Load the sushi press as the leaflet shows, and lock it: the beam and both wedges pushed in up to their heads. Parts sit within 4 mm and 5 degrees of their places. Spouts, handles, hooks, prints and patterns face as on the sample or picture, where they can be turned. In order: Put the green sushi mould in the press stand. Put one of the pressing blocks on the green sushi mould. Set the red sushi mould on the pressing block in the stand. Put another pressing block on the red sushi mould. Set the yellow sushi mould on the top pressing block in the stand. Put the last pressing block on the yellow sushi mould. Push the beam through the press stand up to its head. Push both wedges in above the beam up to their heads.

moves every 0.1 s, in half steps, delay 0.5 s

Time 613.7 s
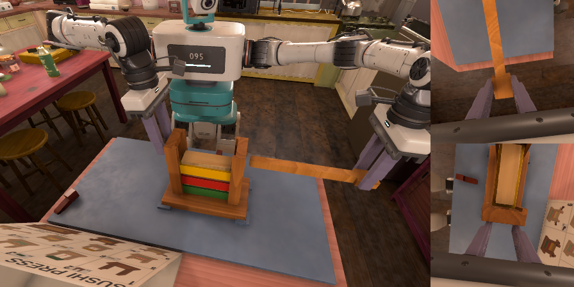C542 R471593351513599497481500402042e405537400 L590597328500600500519500598037e598546401

L405498515
L398498516e485490491
L397500518e481488489
L396500520e476488485
L399500519
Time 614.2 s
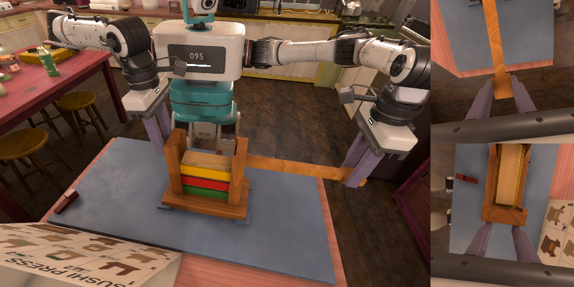C542 R471594351512599497481500402042e405536400 L580597331501600500518500598037e598545402

L411498516
L425498514
L437498513
L442498511
L438500511
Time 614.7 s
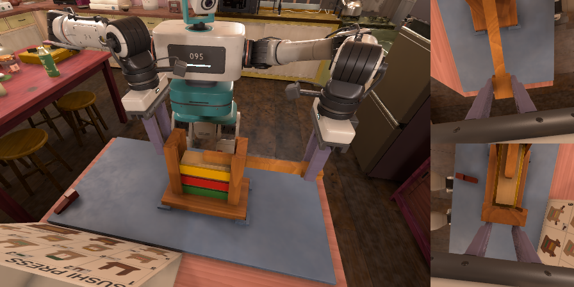C542 R471594351512599497481500402042e405536400 L556597335502600499519500598037e593542399

L431502512e473490487
L430502514
L434500514
R507498499 L447500511
L456500508
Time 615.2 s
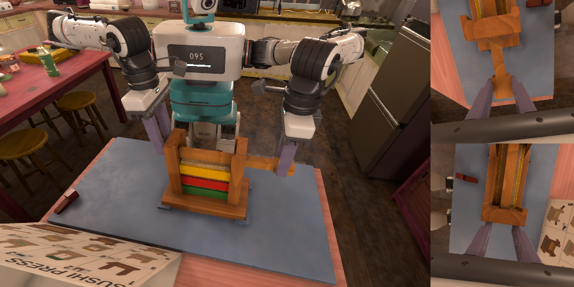C542 R471593351512599497481500402042e405536400 L542597338501600500519500598037e588541395

R510498498 L464500507
R512500499 L466500506
R513500500 L473500505
L480500504
R514498498 L480500504
